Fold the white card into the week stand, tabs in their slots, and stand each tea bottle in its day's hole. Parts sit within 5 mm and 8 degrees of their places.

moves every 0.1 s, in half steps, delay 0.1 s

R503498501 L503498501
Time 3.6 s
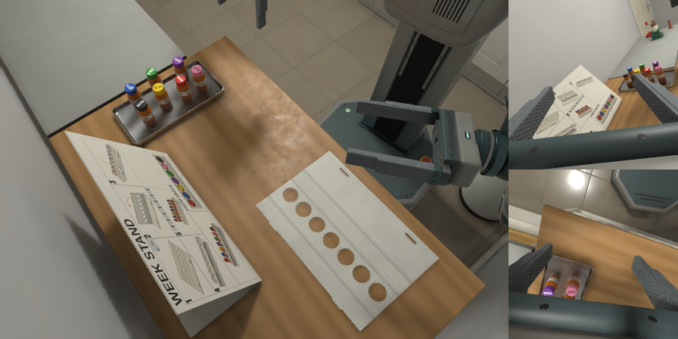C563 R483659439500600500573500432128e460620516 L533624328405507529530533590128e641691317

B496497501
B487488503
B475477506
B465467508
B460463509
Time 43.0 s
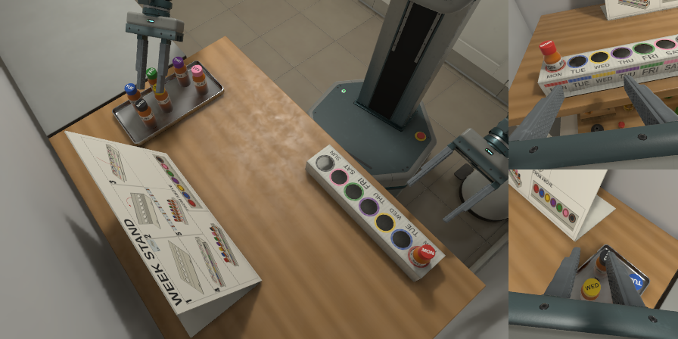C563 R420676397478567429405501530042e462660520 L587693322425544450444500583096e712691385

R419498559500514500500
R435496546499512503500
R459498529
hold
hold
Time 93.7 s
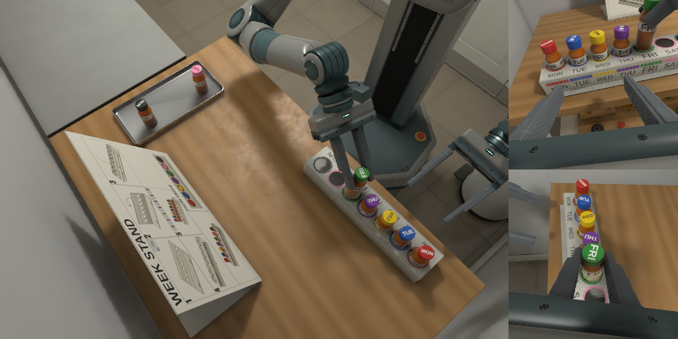C563 R549682329531568434409500458035e488671440 L587693322425544450444500583096e712691385

R501500502
R501502502
R501506502
R501508502
R501512502
R499514503
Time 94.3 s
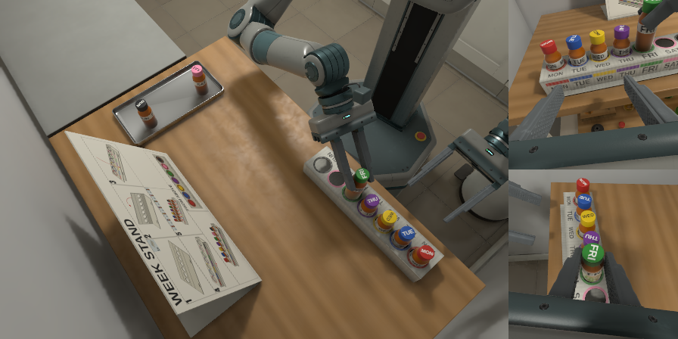C563 R550683329531568434409500458035e489672440 L587693322425544450444500583096e712691385

hold
hold
hold
hold
R498504501501500497500
R498510501504500495500
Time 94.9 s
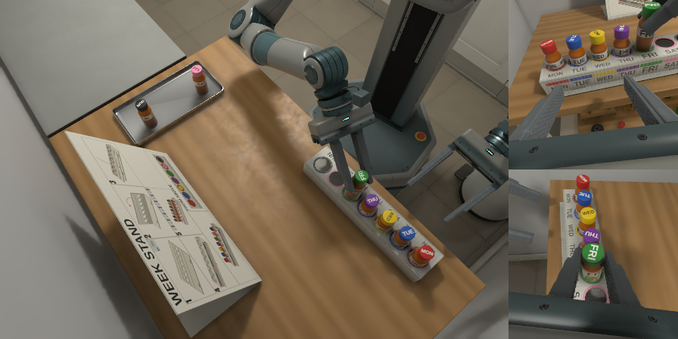C563 R549685329531568434409500458035e489672441 L587693322425544450444500583096e712691385

R497518499505500492500
R497524499505500492500
R497530499506500494500
R497530502504500495500
R499528503
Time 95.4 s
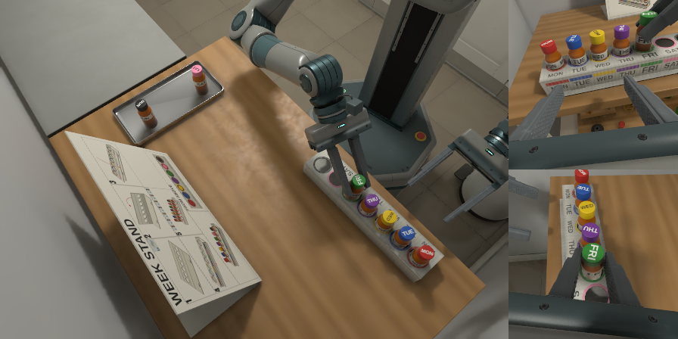C563 R549689328534569436410505458035e490674441 L587693322425544450444500583096e712691385

R499524503
R499516503
R499510503
hold
hold
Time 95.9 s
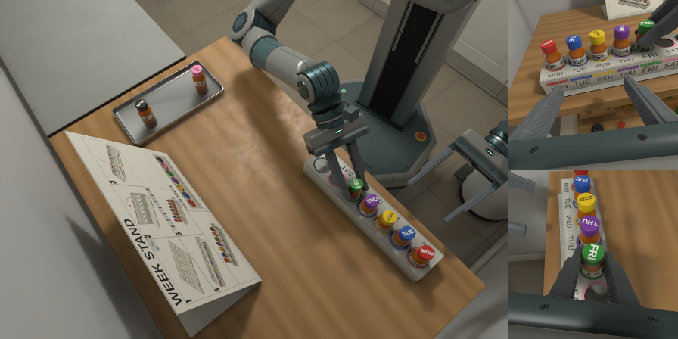C563 R549693328535569437410507458035e490676443 L587693322425544450444500583096e712691385

R499504503500500500510
hold
hold
hold
R500494504
R500478504
